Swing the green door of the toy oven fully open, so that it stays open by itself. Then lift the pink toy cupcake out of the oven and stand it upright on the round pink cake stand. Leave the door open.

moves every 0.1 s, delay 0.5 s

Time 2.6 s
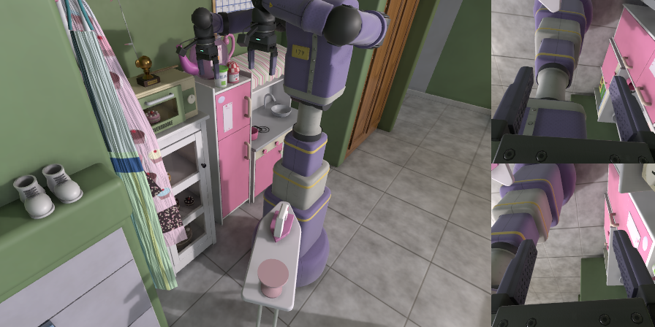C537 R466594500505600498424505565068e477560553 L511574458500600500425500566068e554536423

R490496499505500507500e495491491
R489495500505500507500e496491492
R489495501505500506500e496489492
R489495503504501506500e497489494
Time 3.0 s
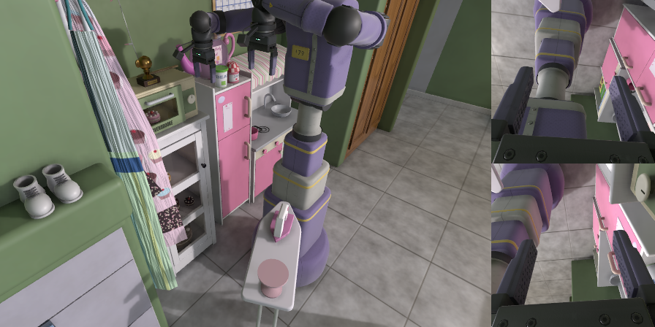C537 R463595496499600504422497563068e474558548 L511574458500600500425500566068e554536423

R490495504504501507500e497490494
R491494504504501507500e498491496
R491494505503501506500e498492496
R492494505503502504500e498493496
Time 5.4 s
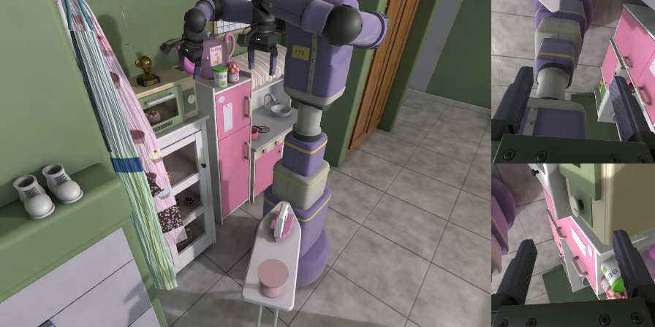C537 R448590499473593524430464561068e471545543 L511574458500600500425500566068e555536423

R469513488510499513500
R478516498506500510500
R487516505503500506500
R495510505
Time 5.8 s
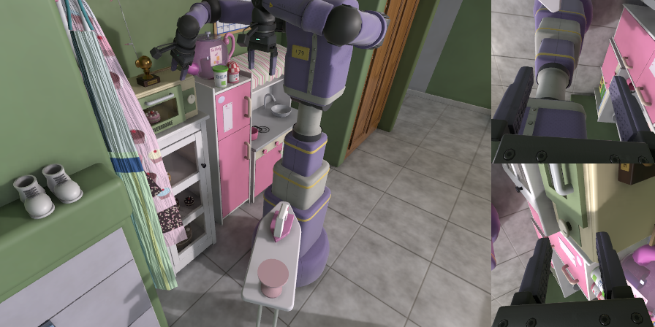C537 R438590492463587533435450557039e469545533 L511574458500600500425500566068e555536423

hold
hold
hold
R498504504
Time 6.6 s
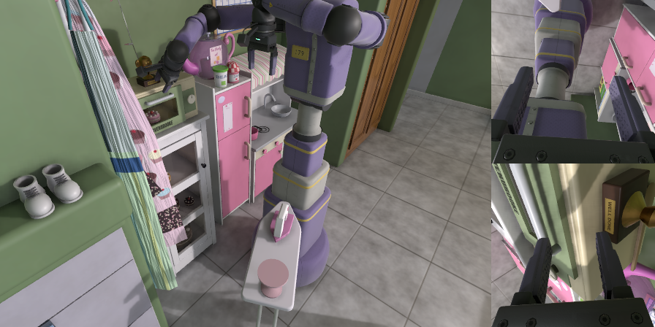C537 R424598489449574544444433549039e468549520 L511574458500600500425500566068e555536423

R499504503
R501505502499500499500
R502505501499500498500e501500496
R502506501499500498500e500501493
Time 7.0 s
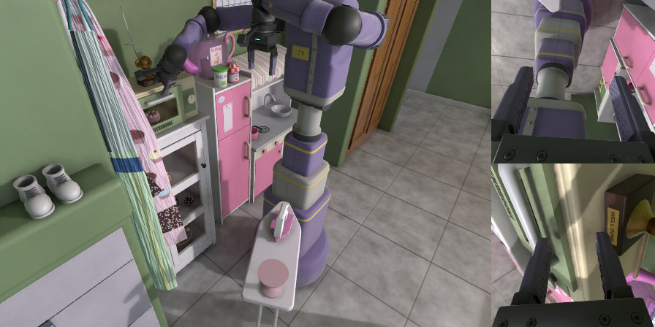C537 R421602492449574544444433549039e468551520 L511574458500600500425500566068e554536423

R502507500498500497505
R503508500495500494500
R504508499492500491511
R505507498492500490500
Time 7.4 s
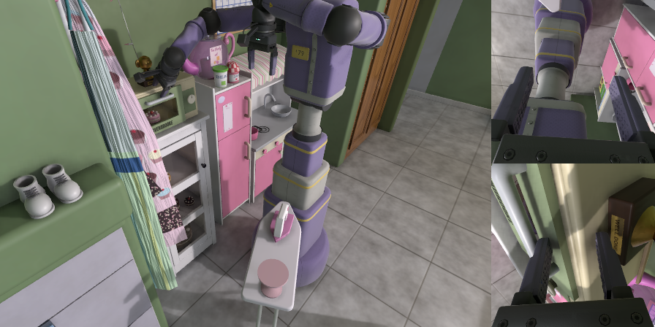C537 R420605493450575543444434550039e468552521 L511574458500600500425500566068e555536423

R503506499493500492507
R504505499493500493500
R503504500495500494500
R503504500496500495500
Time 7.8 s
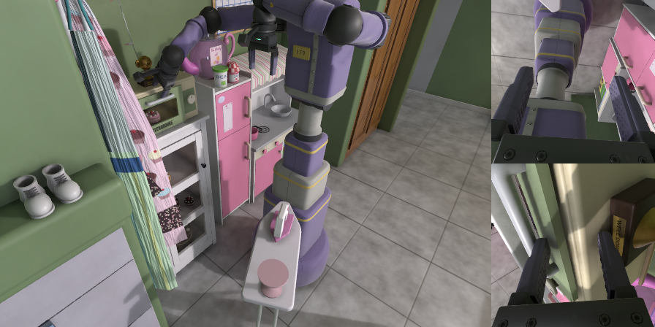C537 R421605492454579540441439552049e468551520 L511574458500600500425500566068e554536424

R503504500
hold
hold
R503500500500498503503 L514500490
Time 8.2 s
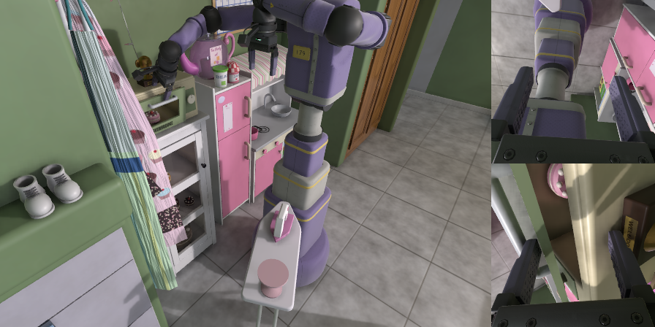C537 R422605491460585534436447556060e468551522 L511574457500600500425500566068e554536424

R505496499502497510500 L527500479
R511496494504497512500 L534499473
R516499489506497513500 L536499471
R520503486506497514500 L537499471
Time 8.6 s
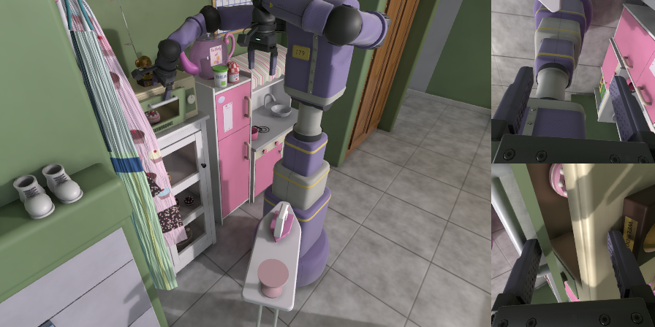C537 R422605491462586533435449557060e468551522 L511574458500600500425500566068e554536424

R523507484506496514500 L537499472
R525512482506494514500e504510473 L535499472
R526517480505493514500 L535500472
R525523481503493511500 L535500472
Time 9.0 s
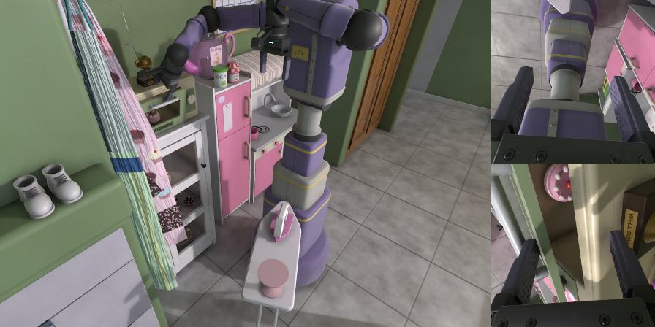C537 R424604489448578536441437551063e468551523 L521575449500600500425500566068e564537417

R523528482501492509500 L535499472
R520531485500492508500 L535499472
R516533488500492507500 L535500472
R512531492502495506500 L532500474
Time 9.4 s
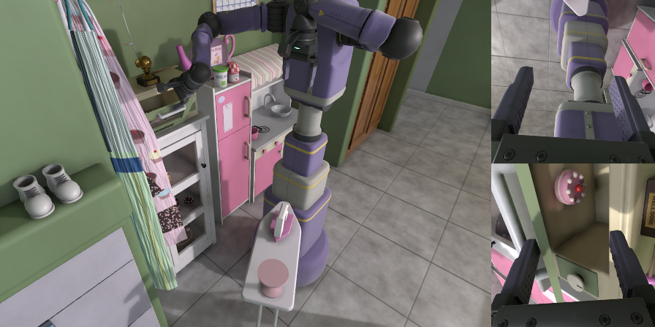C537 R434609481430561538454421541062e469554515 L536574436500600500425499566068e583540412

R508527495502498504500 L528499478
R504521498501500501500 L516499488
R502516500 L505499497
R501512501
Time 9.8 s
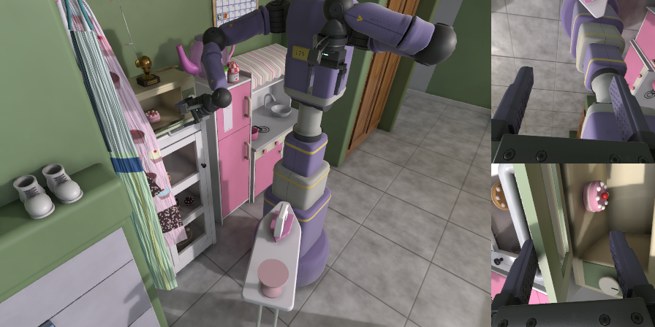C537 R443622473418549530462414534063e473564505 L551574423500600500425499566068e602543412

R502508501
R510500498
R518493495e504497491
R514493497
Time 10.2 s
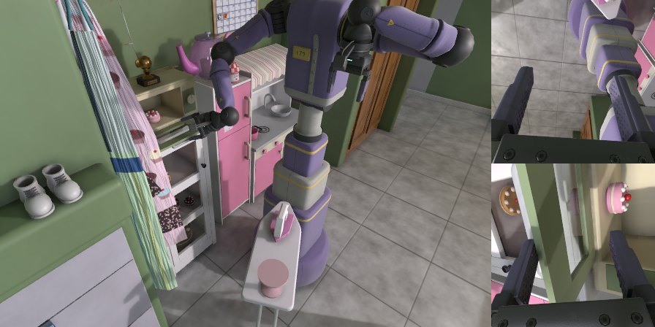C537 R446633470415544529465412531063e480573498 L560575415500600500425500566068e614544416

R505497500
hold
hold
hold
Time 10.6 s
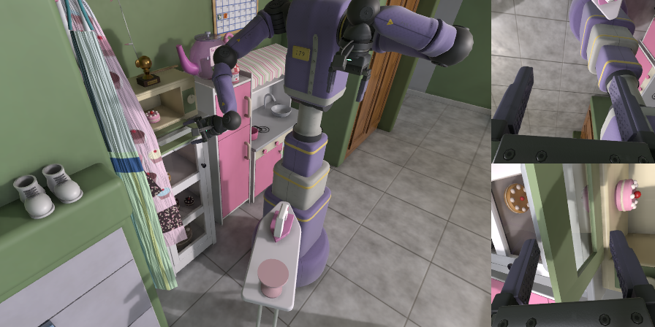C537 R449635469415544529465412531063e482576497 L560574415500600500425500566068e614544416

hold
R500499502
R499500503 L500499503
hold
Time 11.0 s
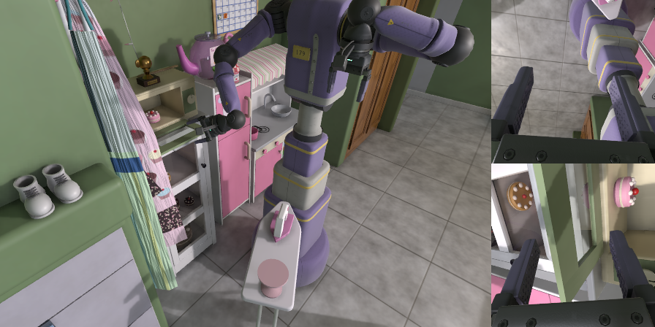C537 R451634468415544529465412531063e483575495 L560574415500600500425500566068e614544416

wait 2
R500496502495504502506
R500493502489508503500
R501492502487510502500
R501492502486511502500
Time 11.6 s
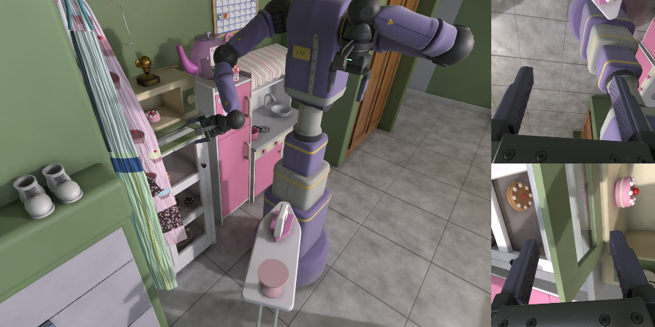C537 R451634469415544529465412531063e483575496 L560574415500600500425500566068e614544416

R500491502485511503500
R500492503485511503500
R500492503486511503500
R499493504486510503500
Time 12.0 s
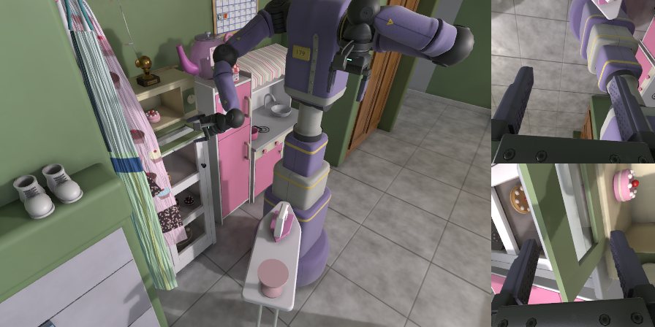C537 R451632469416545531470415543068e482575496 L560574415500600500425500566068e614544416

R496495505486510503500
R494496507486511503500
R491498510486511503500
R487500513486511503500
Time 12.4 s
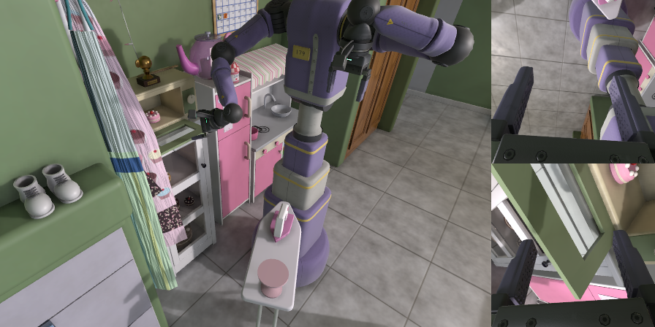C537 R451629469420549534482426565068e480573498 L560574415500600500425500566068e614544416

R484502515486511502500
R481504517485510502500e494497513
R480505518485510503500e494497514
R480505519486511503500e495498514
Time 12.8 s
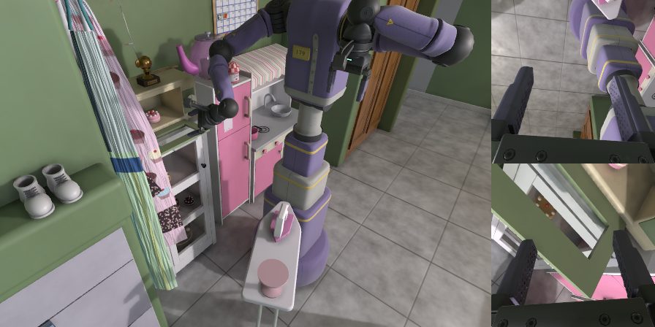C537 R449627471423553536498441581068e479573501 L560574415500600500425500566068e614544416

R480505519486511503500
R480505518486510503500
R480505517486510502500
R480505517486511502500
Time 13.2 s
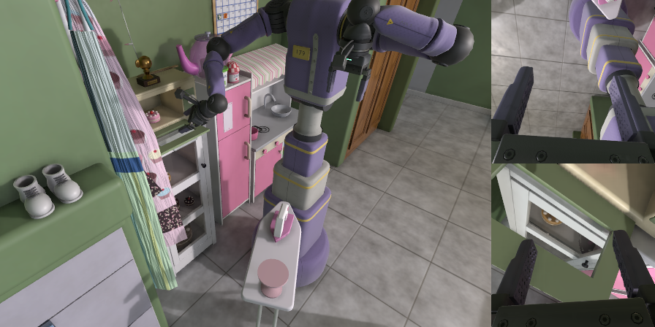C537 R441629478427558536514460591068e476572508 L560574415500600500425500566068e614544416

R481504516486510503500
R485503514489508503500
R492501508494504501500
R498500503
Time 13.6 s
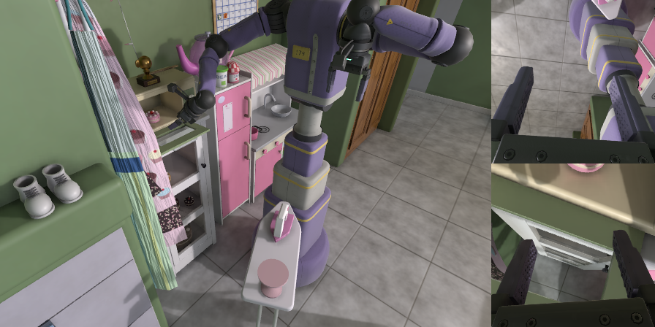C537 R432631485431563535531481593068e474571515 L560574415500600500425500566068e614544416

hold
R502499501500500501500
hold
R501499501500500500500
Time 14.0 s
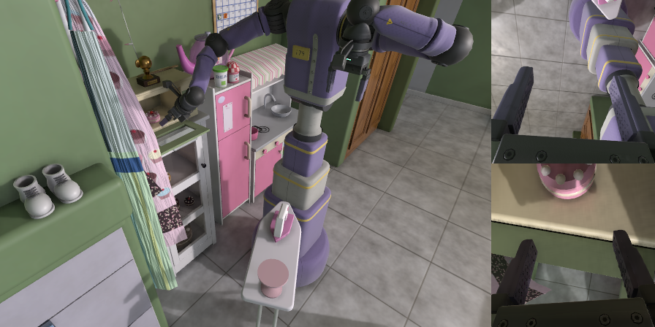C537 R424633491433566533544499590068e473572520 L560574415500600500425500566068e614544416

hold
R500499501
R493500505
R484502509
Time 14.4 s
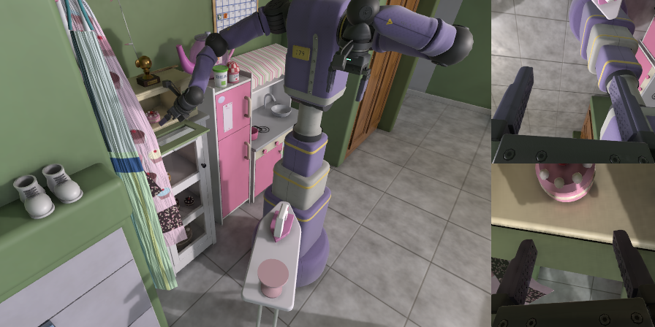C537 R424633492433566533544500590068e473572521 L560574415500600500425500566068e614544416

R479503511
R478502512
R479501512
R482500511
R485500509
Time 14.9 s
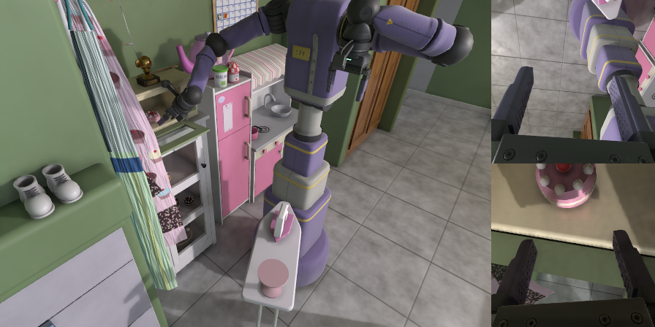C537 R421634493433567533544500590068e473572521 L560574415500600500425500566068e614544416

R487499507
R494498504
R500498502
hold
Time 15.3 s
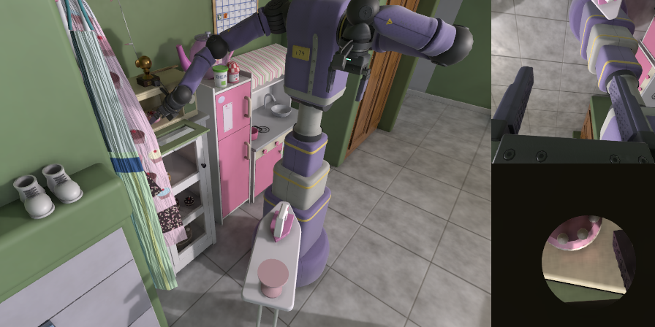C537 R411635498433567533544500590068e474573519 L560574415500600500425500566068e614544416

R502499502500500500482
hold
hold
hold
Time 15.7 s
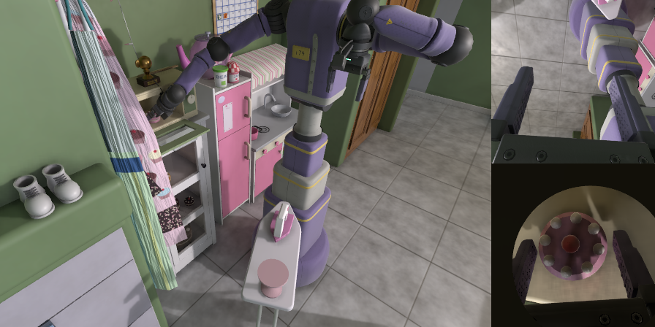C537 R406636500433567533544500590068e475574516 L560574415500600500425500566068e614544416

R502498500
R504496499
R507495499500500500493
R506496500500500500504
hold
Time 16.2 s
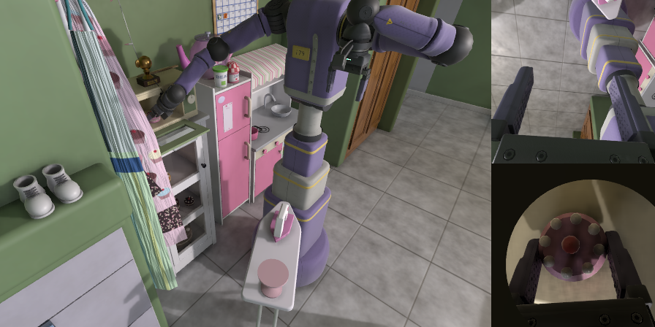C537 R406636500433567533544500590055e475574516 L560574415500600500425500566068e614544416

hold
hold
hold
hold
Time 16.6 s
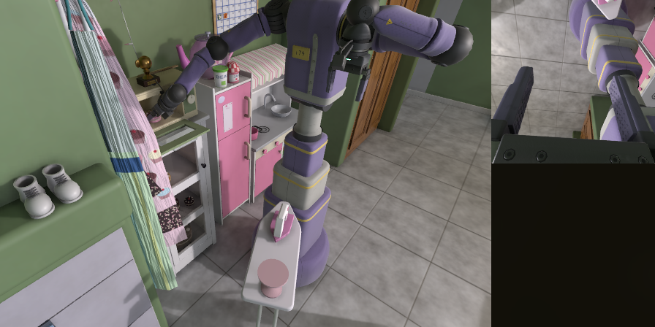C537 R408635499433567533544500590055e474573517 L560574415500600500425500566068e614544416

R502498501
R503498501
R503498501
hold
R502498501
hold
R504498500
R514498495
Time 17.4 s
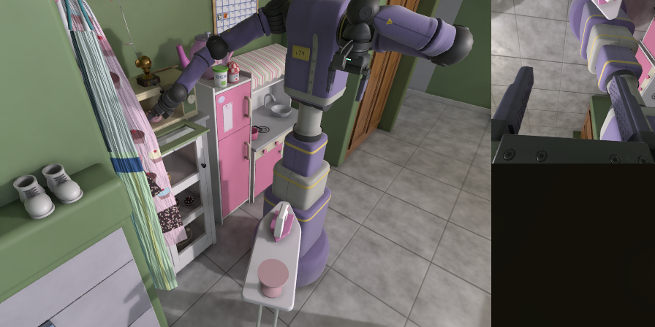C537 R408634499433567533544500590055e474573518 L560574415500600500425500566068e614544416

R526499489e499496503
R535498485e499496502
R540496482500498500500e499497502
R544492478500493500500
R544488476500489500500
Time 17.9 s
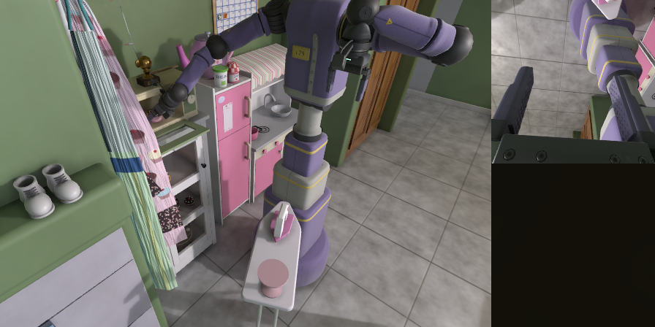C537 R409634499433567533544500590055e474573518 L560574415500600500425500566068e614544416

R539489475500486500500
R533492474500483500500
R529494475500482500500
R528495475500481500500e500498493
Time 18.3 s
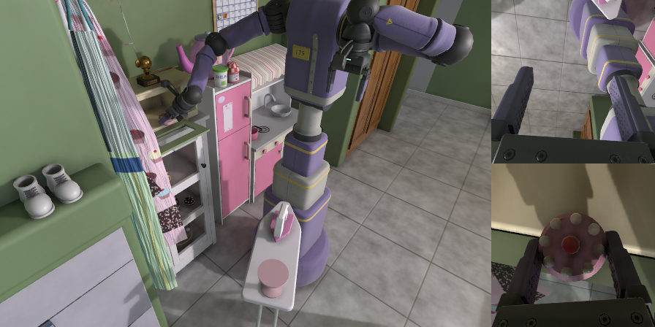C537 R424633491432567531541500591055e473571521 L560574415500600500425500566068e614544416

R527495474500481500500e500498490
R526495474500481500500e501500490
R526494473500481500500e501501489
R526493472500482500500e501500487
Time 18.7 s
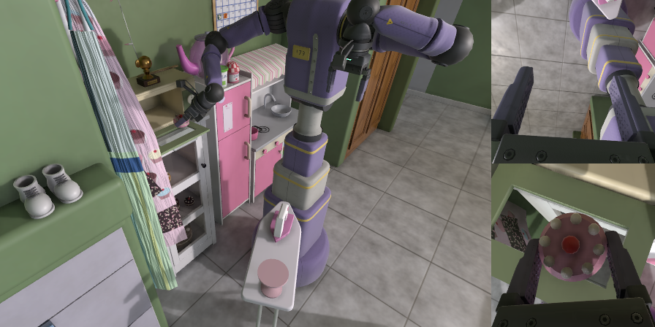C537 R440629479427567514519500598055e473570522 L560574415500600500425500566068e614544416

R526493470500482500500e502500485
R526492469500481500500e503499485
R526491468500481500500e503498484
R525491468500482500500e503497482
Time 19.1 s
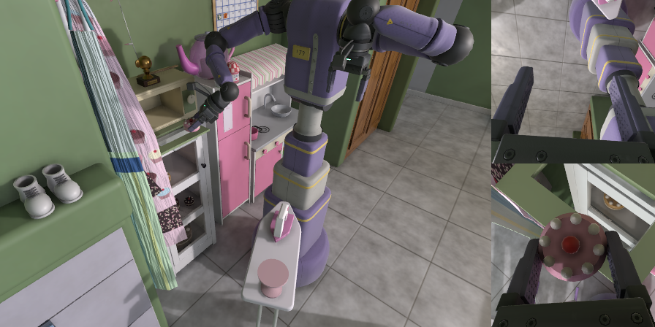C537 R452627467426566493491500600055e473570519 L560574415500600500425500566068e614544416

R526491467500482499500e504497481
R526490466500481499500e505496480
R525489466499481500500e505495481
R525489467499481500500e506495481
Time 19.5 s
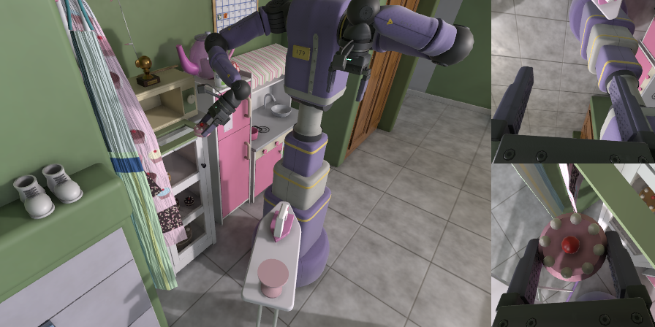C537 R463624453430566473463499593055e473570514 L560574415500600500425500566068e614544416

R526490467500481500500e507495481
R526490467500482500500e508494480
R526489467499482499500e509493479
R526489467499481499500
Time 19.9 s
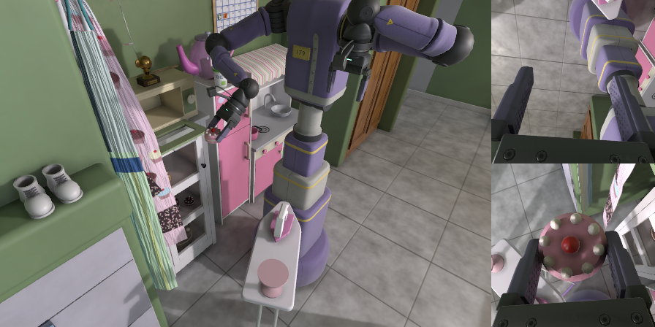C537 R476619436443567453436499577055e475568503 L560574415500600500425500566068e614544416

R527489467500481500500
R526489468500481500500
R526490468500481499500
R526489468499482500500e516490479
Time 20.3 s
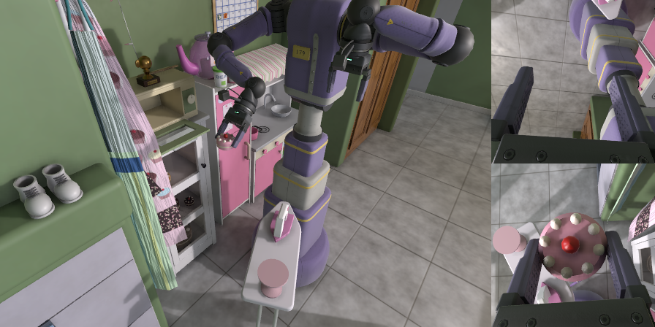C537 R486616423456567440419499559055e478566497 L560574415500600500425500566068e614544416

R527489469499482500500e519488477
R526490469500481500500
R526490469500481499500
R526489470500482499500
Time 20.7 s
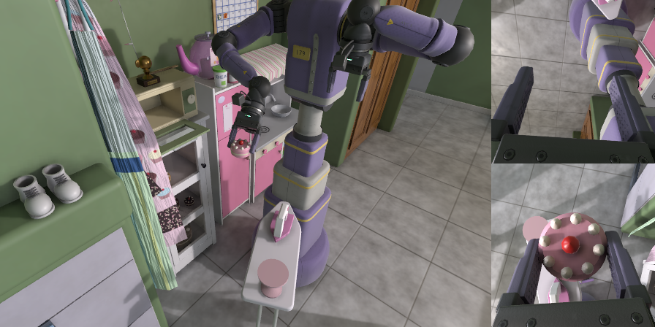C537 R497612407475567430406499533055e482563488 L560574415500600500425500566068e614544416

R524488472500483500500
R521489476499485500500
R513493487498491499500
hold
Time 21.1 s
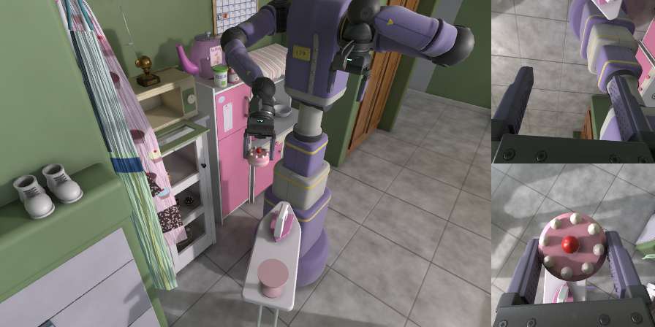C537 R509608392495567426400499505055e490559479 L560574415500600500425500566068e614544416

hold
hold
hold
L501499502
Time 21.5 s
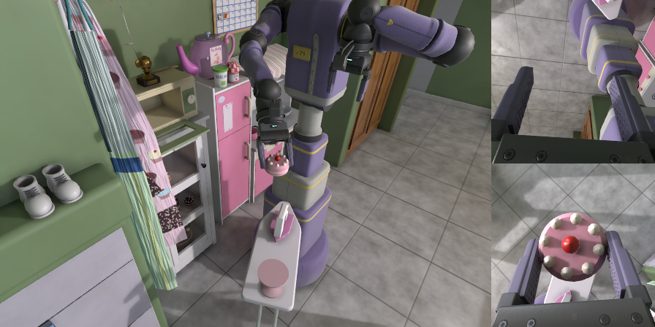C537 R519604379513567427402499482055e505558470 L560574415500600500425500566068e614544416

R501500505 L501500502
R501502505e503506499 L500503502e499503499
R500506504e503512499 L500506502e498509499
R500510504e502517499 L500510502e498515498
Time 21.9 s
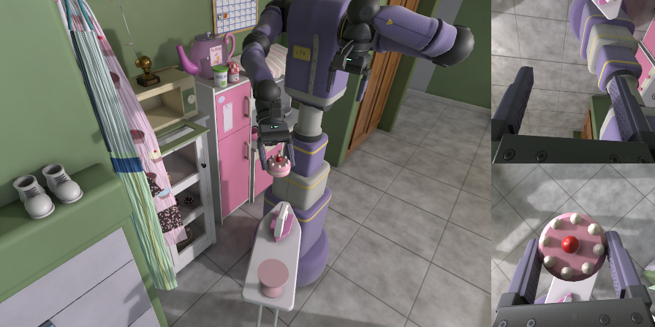C537 R519604379514567427402500481055e507559469 L560574415500600500425500566068e613544416

R501513504e500520500 L500514502e497519498
R501516504e500523500 L500517502e497522498
R500519504e501525499 L500520502e497524498
R500522504e502526499 L499523502e498524498
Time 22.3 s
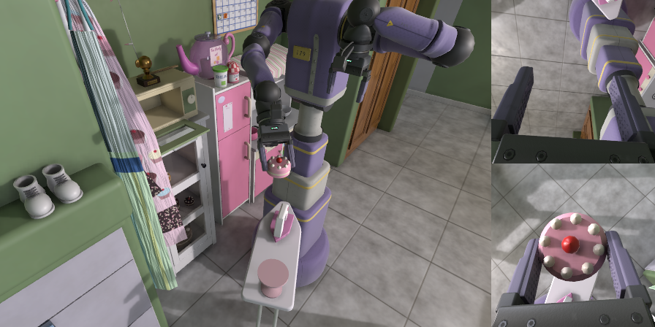C537 R519605379514567427402500481055e507560469 L560575415500600500425500566068e614544416

R501522504500500500500e502527499 L500523502e499524498
R501521504e501526499 L500521502e498524498
R501521504e500525499 L500521502e498524498
R501521504e500525499 L500522502e498524498
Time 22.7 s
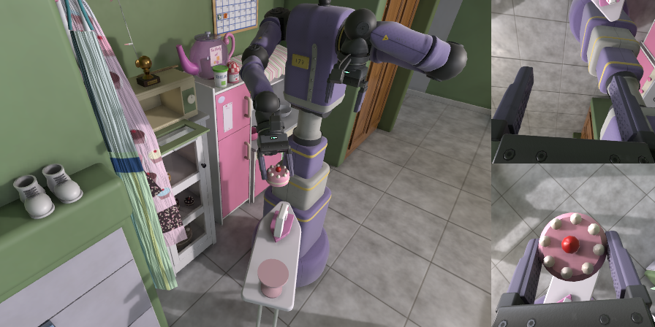C537 R519612379514567427402500481055e507568469 L560583415500600500425500566068e613552415

R500518504e499524499 L500519501e498523498
R500518504e499523499 L500518501e497523498
R500519504e500523499 L500520502e498523498
R501519504e500523499 L500520502e498521498
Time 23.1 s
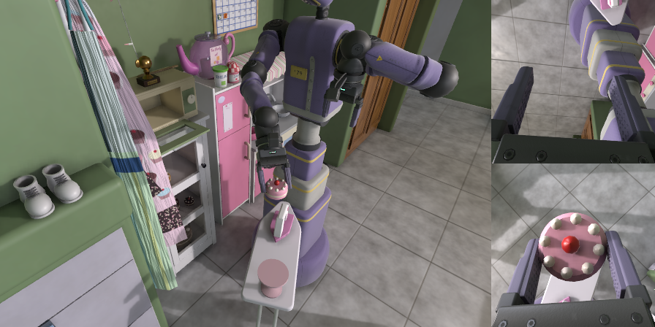C537 R519623379514567427402500481055e506580469 L560593415500600500425500566068e613563415

R501518504e500522498 L500518502e498521498
R500517503e500521498 L500517502e497521498
R501517503e500521498 L500518502e497521498
R501517503e500522498 L500518502e498521498
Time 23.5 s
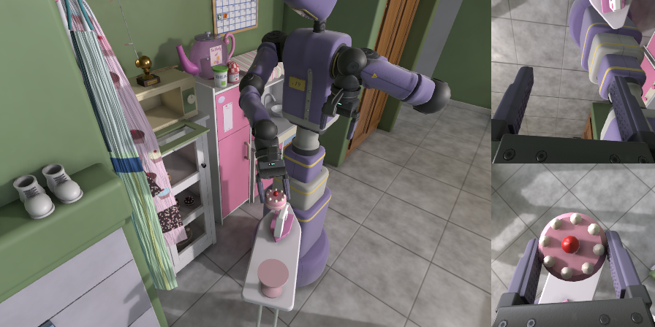C537 R519632379514567427402500481055e505591469 L560602415500600500425500566068e613573414

R500518503e499522498 L500518502e498521498
R500518503e499523498 L500518502e497522497
R500519503e500524498 L500520502e497522497
R501519503e500524498 L500520501e498522498
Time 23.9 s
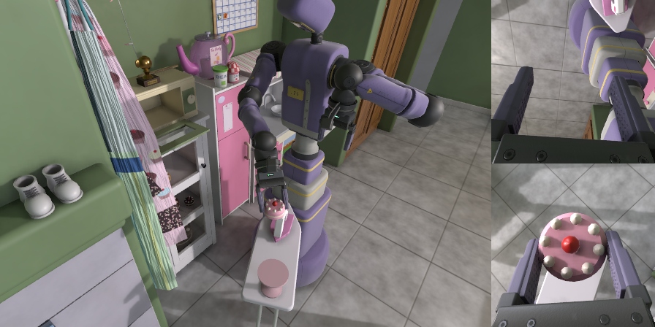C537 R519641379514567427402500481055e503600469 L560611415500600500425500566068e613582414

R500518503e499523498 L500519501e497522497
R500519503e499523498 L500520502e497522497
R500519503e499523498 L500519502e497522497
R501518503e499523498 L500518502e497521497
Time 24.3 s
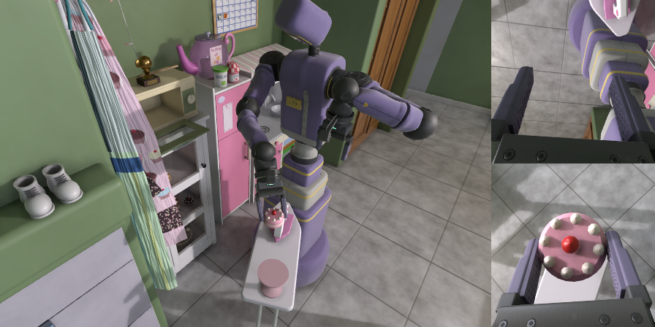C537 R519649379514567427402500481055e502610469 L560620415500600500425500566068e612591413

R501518503e500523498 L500519502e498521497
R500518503e500522498 L500518501e498521497
R500516503e500521498 L500516501e497520497
R501517502e500521497 L500517502e498519497
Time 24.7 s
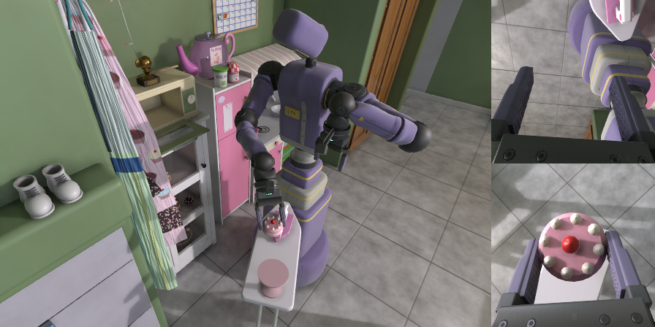C537 R519658379514567427402500481055e500621469 L560629415500600500425500566068e612601412

R500518502e500522497 L500518502e498521497
R500517502e499522497 L500518502e497521497
R500517502e499523497 L500518502e497521497
R500520502e500525498 L500520501e498523497
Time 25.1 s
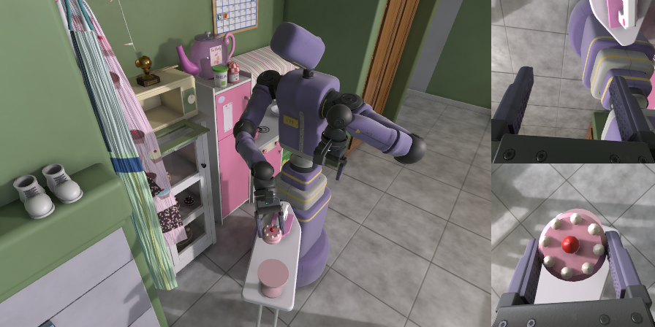C537 R519667379514567427402500481055e499631469 L560637415500600500425500566068e612610412

R501518502e500525498 L500519501e498522497
R500518502e500525498 L500519502e497522497
R500517502e500525498 L500518502e497522497
R500515503e499524497 L500516502e497522496
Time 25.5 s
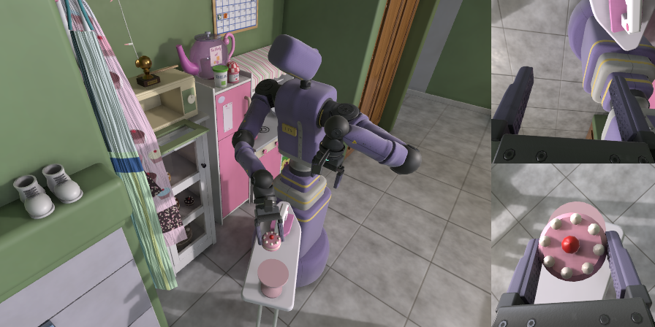C537 R519675379514567427402500481055e498641469 L560645415500600500425500566068e612618411

R500512502e499521497 L500512502e496520496
R500508502e501515497 L500508502e496515497
R501504502e503509498 L500505502e498509498
Re504504499 L501502502e499504499
